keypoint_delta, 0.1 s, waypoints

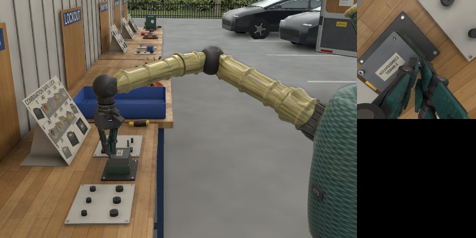R -245 553 1239, 0 100 1, -85 1 -53, 8. Base. Camera 660, 1 33 94, 100 -2 0

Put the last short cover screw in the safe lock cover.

R500505500494500497506500505 B500500500
